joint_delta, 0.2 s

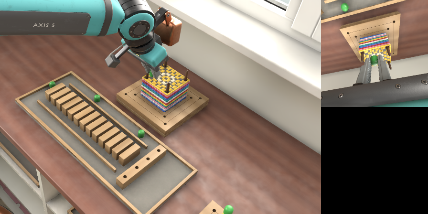R joints 28 -4 106 10 55 -24, 640 -277 963, 42 -6 -91, 15 99 0, 17. Camera -34 -667 1593, 64 33 -70, 55 -83 11

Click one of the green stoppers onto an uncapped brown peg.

R501555432499510502484
